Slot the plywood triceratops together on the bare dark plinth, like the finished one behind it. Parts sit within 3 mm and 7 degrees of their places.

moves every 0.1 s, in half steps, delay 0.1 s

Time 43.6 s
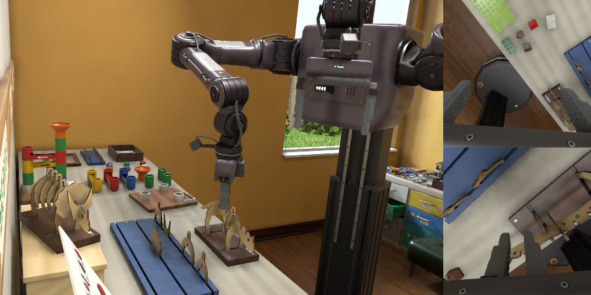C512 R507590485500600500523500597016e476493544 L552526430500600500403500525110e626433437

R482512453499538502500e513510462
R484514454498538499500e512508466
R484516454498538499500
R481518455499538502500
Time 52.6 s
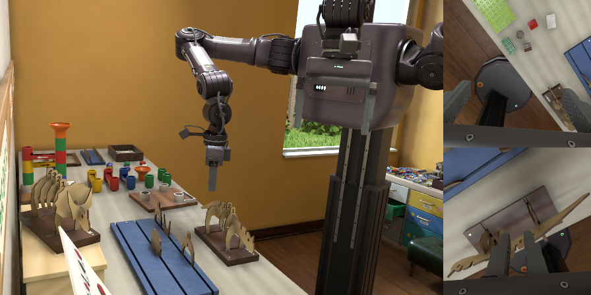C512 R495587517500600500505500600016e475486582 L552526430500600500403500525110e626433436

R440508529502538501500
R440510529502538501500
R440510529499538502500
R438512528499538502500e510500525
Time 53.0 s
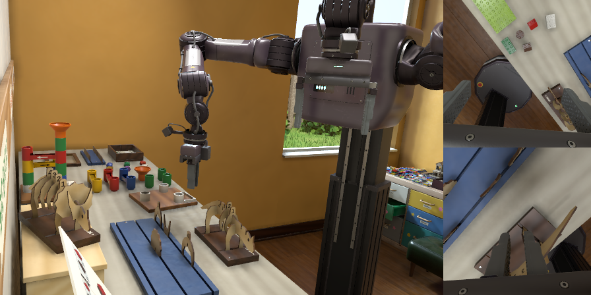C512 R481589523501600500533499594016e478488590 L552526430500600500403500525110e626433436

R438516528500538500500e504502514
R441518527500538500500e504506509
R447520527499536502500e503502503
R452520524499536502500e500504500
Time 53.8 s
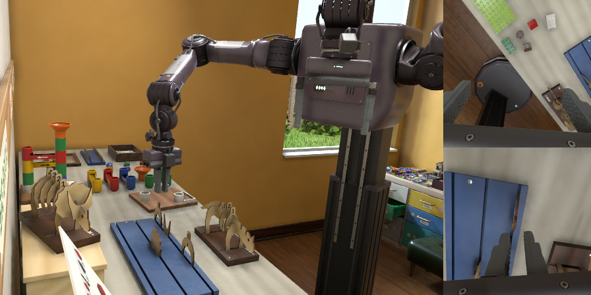C512 R460599533500600500580500560016e479491593 L552526430500600500403500525110e626433437

R500530500499526502500
R502532499499516502500
R504530501500508500500
R502524501e497518489
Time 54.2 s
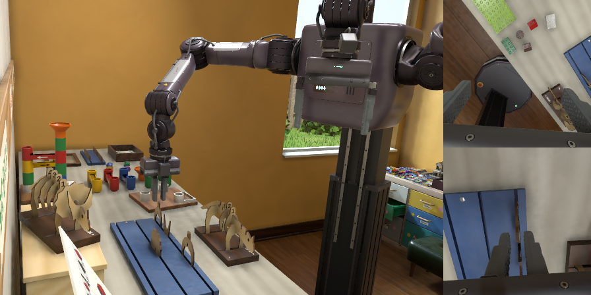C512 R459607533500600500589500545016e478493590 L552526430500600500403500525110e626433436

R502514501
hold
hold
hold
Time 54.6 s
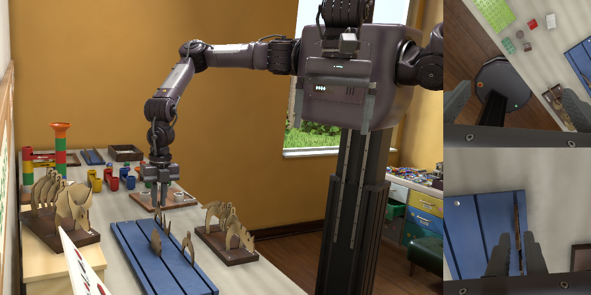C512 R459609533500600500589500545016e478495590 L552526430500600500403500525110e626433437

hold
hold
R504498499
hold
hold
hold
R502498501500500500484
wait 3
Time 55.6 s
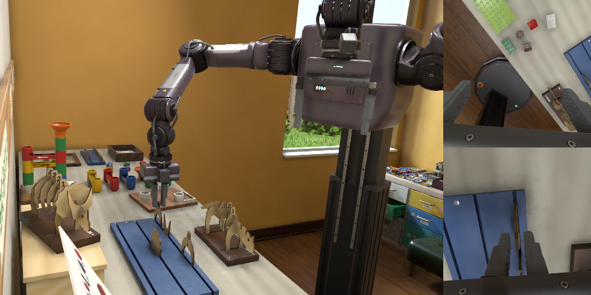C512 R459609533500600500589500545016e478495590 L552526430500600500403500525110e626433437

hold
hold
R504492501
R504482501
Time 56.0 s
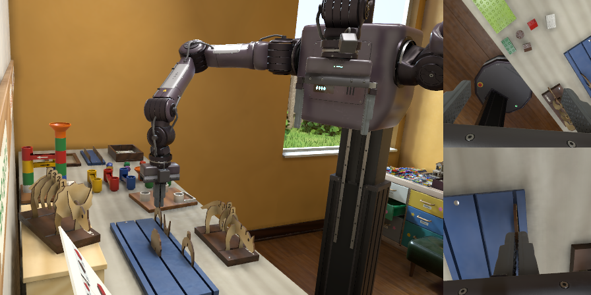C512 R459609533500600500589500545003e478495590 L552526430500600500403500525110e626433437

R504472499500498500500
R504464499502492501500
R509460496502482501500
R521456493500470500500
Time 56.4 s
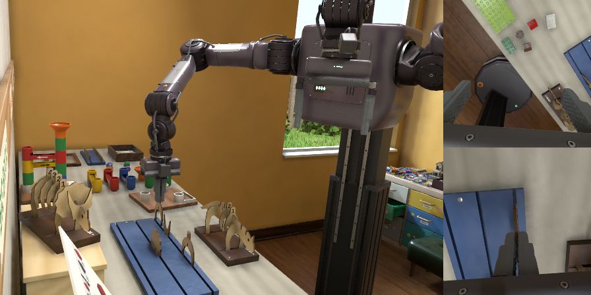C512 R460603533500600500587500549003e479493593 L552526430500600500403500525110e626433437

R532454490500464500500
R541454487500462500500
R551454481500462500500
R558454479500462500500
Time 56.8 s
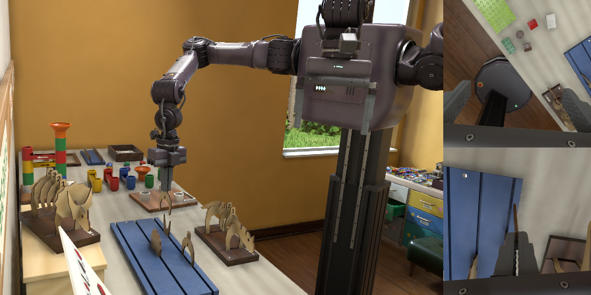C512 R467593530500600500571500571003e480491595 L552526430500600500403500525110e626433437

R562454480500462500500
R562456478500462500500e495484482
R563460476501462498500
R563464476501462498500
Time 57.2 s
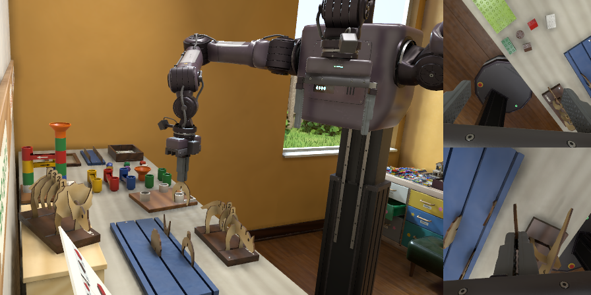C512 R480584525500600500547500588003e479488594 L552526430500600500403500525110e626433436

R562468478500462500500
R562472478500464500500
R564478478500464500500
R562486478500462500500
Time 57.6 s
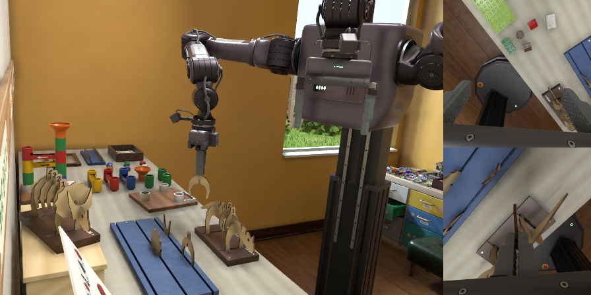C512 R493577520500600500520500598003e477486587 L552526430500600500403500525110e626433436

R560494479500462500500
R555502480501462498500
R544510483500462500500e491496452
R534518489500462500500e492498460
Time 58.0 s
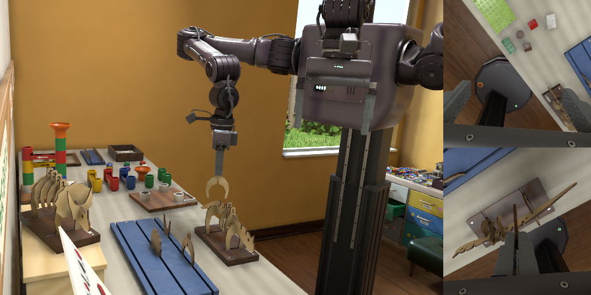C512 R505577516501600500491500600003e474485576 L552526430500600500403500525110e626433437

R522524494500462500500e496506470
R513528497500464500500e497510481 Le497500497
R506530500498470499500e497514487
R502530501498478499500e499510489
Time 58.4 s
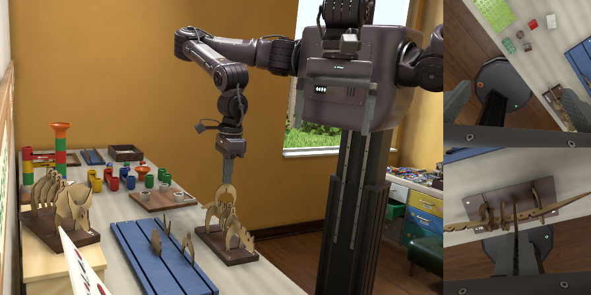C512 R509582514500600500463500593003e474487572 L552526430500600500403500525110e626432436

R501528502500486500500
R500520500
R502512501
hold
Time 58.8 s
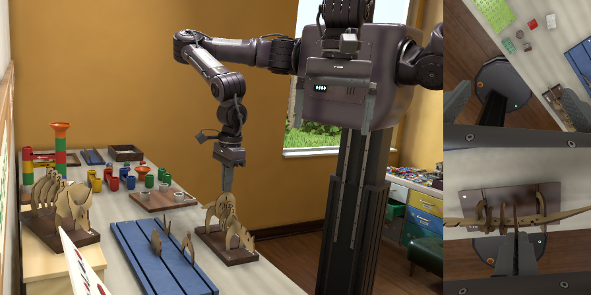C512 R509588514501600501455500590003e473489570 L552526430500600500403500525110e626433436

hold
hold
R500502500
R500506500500502500500
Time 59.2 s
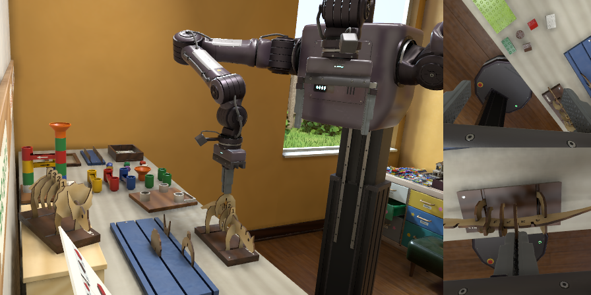C512 R509589514500600500456500590003e473489570 L552526430500600500403500525110e626433436

R502510501
R502512501
R502514501
R501514502
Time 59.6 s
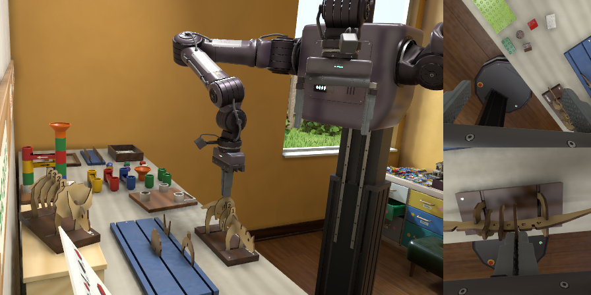C512 R509592514501600501456500590003e473490570 L552526430500600500403500525110e626433436

R501512502
R502512501
R502512501
R502512501
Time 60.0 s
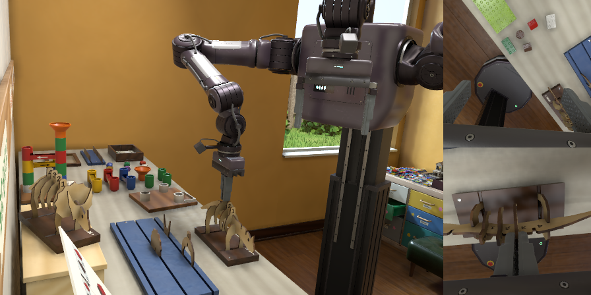C512 R509595514501600501456500590003e473492569 L552526430500600500403500525110e626433436

R502510501
R502506501
R502502501
hold
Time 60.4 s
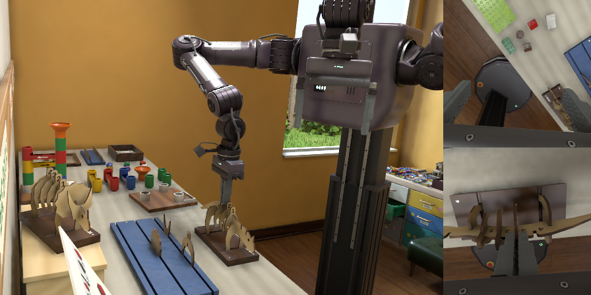C512 R509597514501600501456500590003e473493569 L552526430500600500403500525110e626433436

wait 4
R502500501500500500513
hold
hold
hold
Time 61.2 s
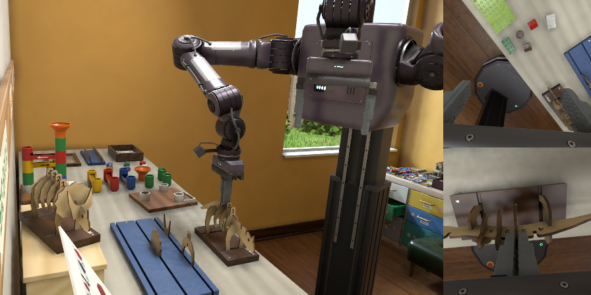C512 R509597514501600501456500590012e473493569 L552526430500600500403500525110e626433436

hold
hold
R504490501
R504478501
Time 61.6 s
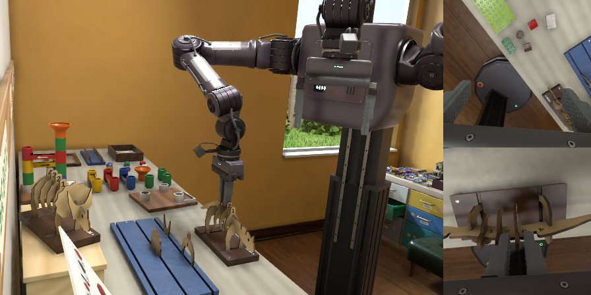C512 R509596514501600501456500590016e473492569 L552526430500600500403500525110e626433436

R502470501500504500500
R500466500500510500500
R497466495500518500500
R494472490500528500500
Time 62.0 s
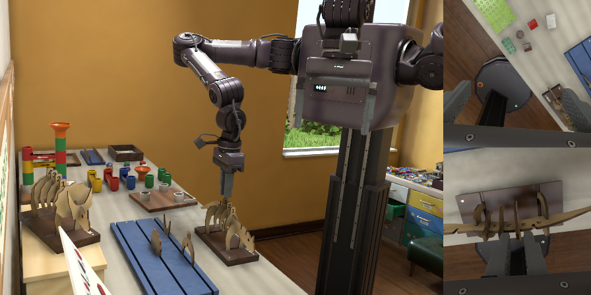C512 R509589514501600500463500593016e473490571 L552526430500600500403500525110e626433436

R489478480500536500500
R483484472500538500500
R478490467499538502500e499492475
R477494463500538500500e499494466
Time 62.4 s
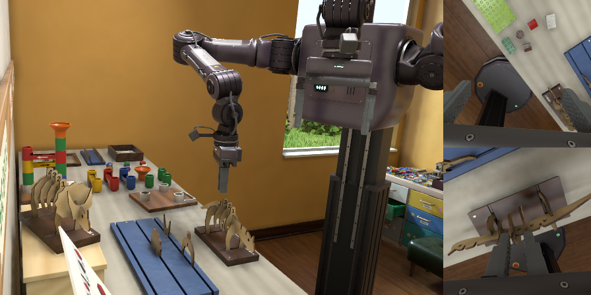C512 R505586508501600500491500600016e473488568 L552526430500600500403500525110e626433436

R476498460500536500500
R476502460500536500500
R474504460500538500500
R474506460499538502500
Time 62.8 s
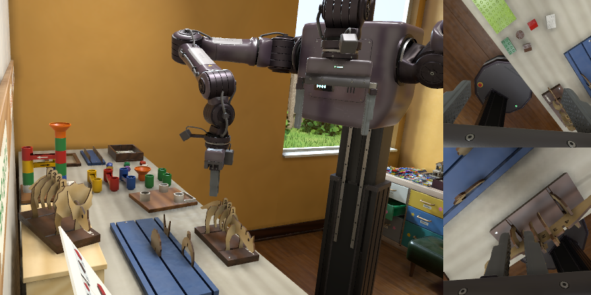C512 R499586499501600500519500598016e473489562 L552526430500600500403500525110e626432436

R474510460499538502500
R474512458500538500500
R474514460500538500500
R476518460500536500500
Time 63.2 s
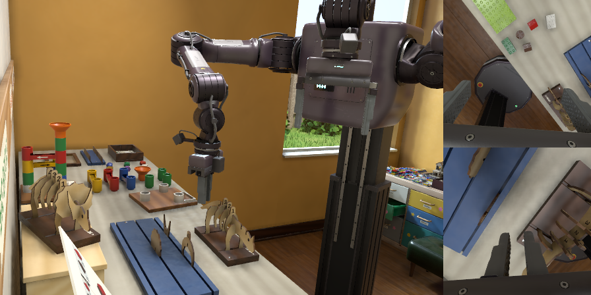C512 R493589489501600500547499588016e474491555 L552526430500600500403500525110e626432436

R478520461499536502500e506508464
R479520465499538502500
R481522472499538502500
R487524480498536499500
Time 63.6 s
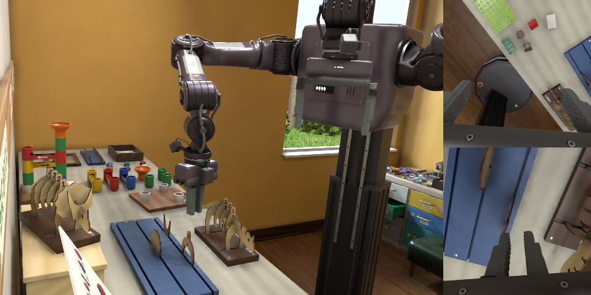C512 R488594481500600500570500571016e475494547 L552526430500600500403500525110e626433437

R493528488498536499500
R496528493499538502500
R501532498499532502500
R502534501500522500500
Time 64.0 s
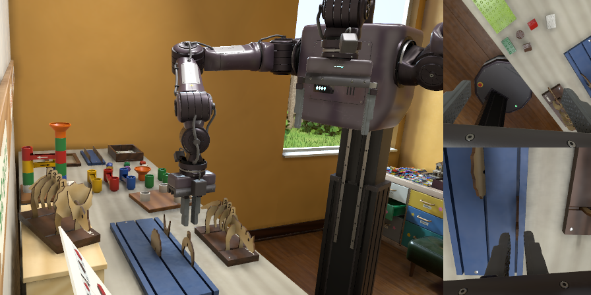C512 R486601479500600500587500550016e476500545 L552526430500600500403500525110e626433437

R501532502500512500500
R501528502
R501520502
R502508501500500500500
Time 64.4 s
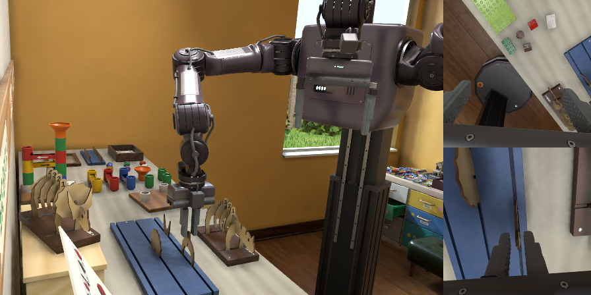C512 R486607479500600500589500545016e477503544 L552526430500600500403500525110e626433437

hold
R501498502
hold
R499498502500500500484
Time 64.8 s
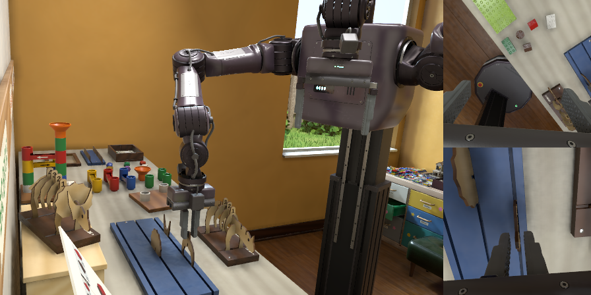C512 R486608479500600500589500545016e477503544 L552526430500600500403500525110e626433437

hold
R502498501
hold
hold
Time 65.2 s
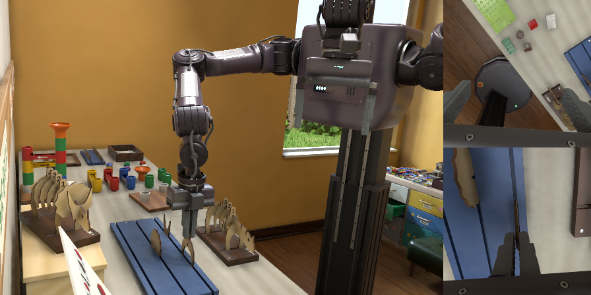C512 R486608479500600500589500545003e477503544 L552526430500600500403500525110e626433436

hold
R501492502
R501484502
R501472502500498500500
R503462503500492500500
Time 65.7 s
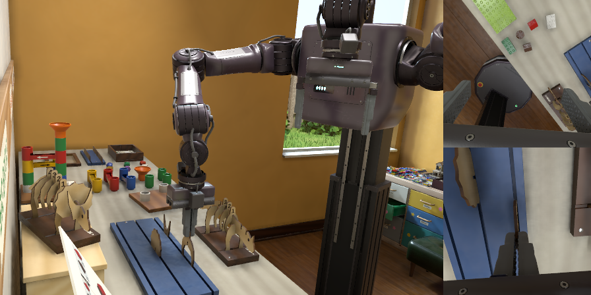C512 R486606480500600500589500545003e476502545 L552526430500600500403500525110e626433436

R507456506500480500500e495472509
R508452515500470500500e494466515
R512448524500464500500e492466523
R518448534500462500500e491472531
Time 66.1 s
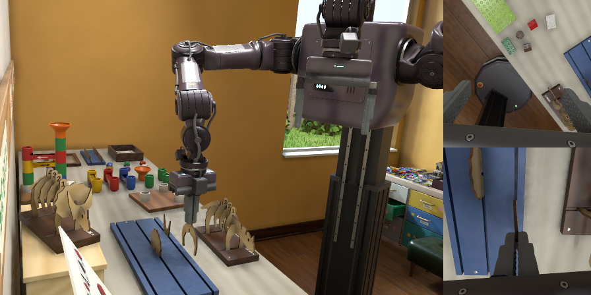C512 R487596482500600500580500560003e475495549 L552526430500600500403500525110e626433436

R522446541500462500500e492468537
R525444546500462500500
R527446551502462501500e495462540
R526448549500464500500e501456534
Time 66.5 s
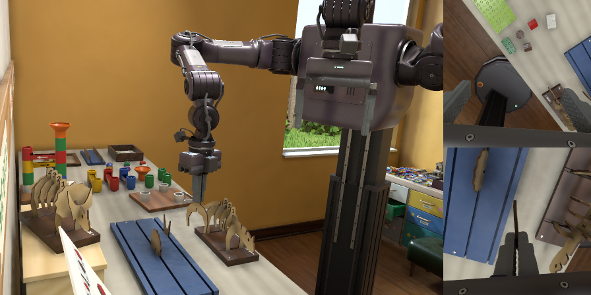C512 R492584491500600499559501580003e473487559 L552526430500600500403500525110e626433436

R526454549500464500500e503462534
R528456549502462501500e502464536
R526460549502462501500e505462533
R526468549500462500500e506480539
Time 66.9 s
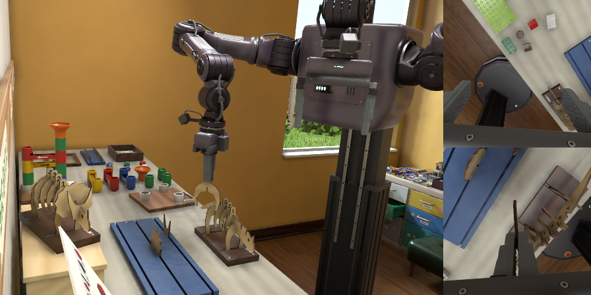C512 R497574501499600500534501594003e474479567 L552526430500600500403500525110e626433436

R528476549501462498500e505500543
R526484549500462500500
R525494546500464500500
R524506542502464501500
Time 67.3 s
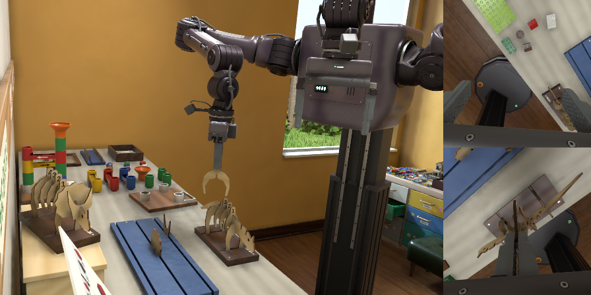C512 R503569512500600499506501600003e475479578 L552526430500600500403500525110e626433437

R519518536502462501500
R515530527500462500500
R512538518500462500500
R506544508500462500500
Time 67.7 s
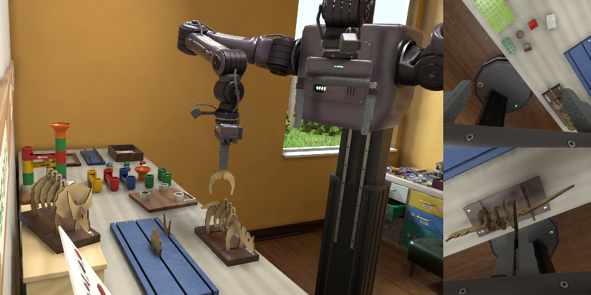C512 R506574519500600500477500597003e476482581 L552526430500600500403500525110e626433436

R503546503500468500500
R504546501500478500500
R502540501500488500500
R502532501e496508484
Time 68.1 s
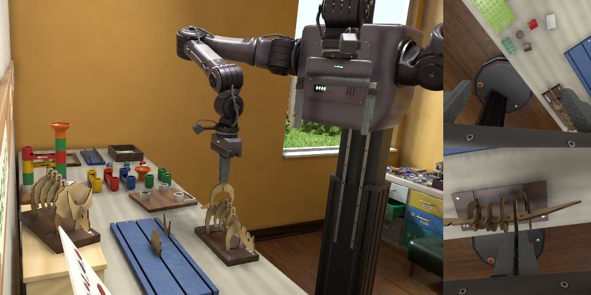C512 R507585520500600500457500590003e475486578 L552526430500600500403500525110e626433437

R502520501
R502508501498500501500
hold
R504496501500500500500
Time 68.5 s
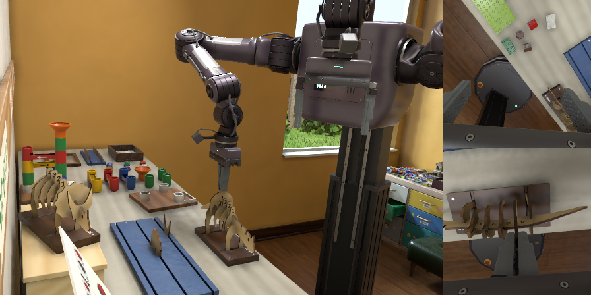C512 R507589520500600500456500590003e475487578 L552526430500600500403500525110e626433436

hold
hold
R500502500
R501506498
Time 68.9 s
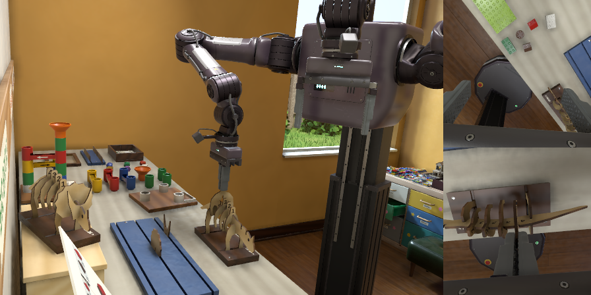C512 R507588520500600500456500590003e474487577 L552526430500600500403500525110e626433436

R501510498
R502512501
R501514502
R501514502
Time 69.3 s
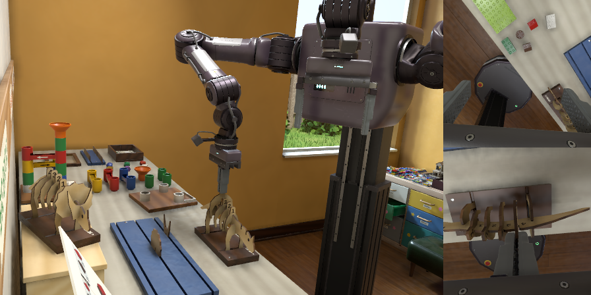C512 R507591519500600500456500590003e474488576 L552526430500600500403500525110e626433436

R502512501
R502512499
R502512501
R502512501
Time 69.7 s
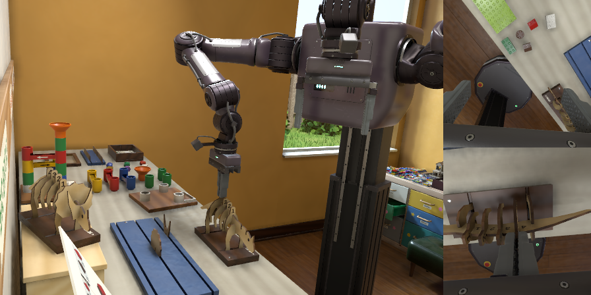C512 R507594519500600500456500590003e474490576 L552526430500600500403500525110e626433436

R502510501
R502506501
R502502501
hold
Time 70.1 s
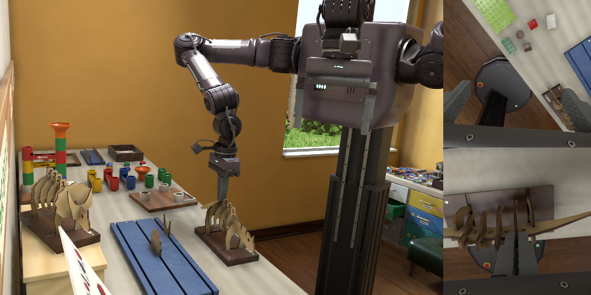C512 R506596519500600500456500590003e474491575 L552526430500600500403500525110e626433436

hold
hold
hold
hold
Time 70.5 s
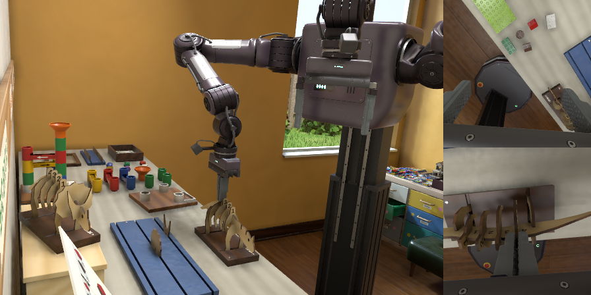C512 R506596519500600500456500590003e474491575 L552526430500600500403500525110e626433436

hold
hold
hold
hold
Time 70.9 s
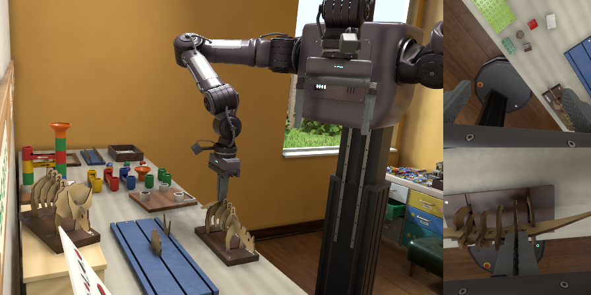C512 R506596519500600500456500590003e474491575 L552526430500600500403500525110e626433436

hold
hold
hold
hold
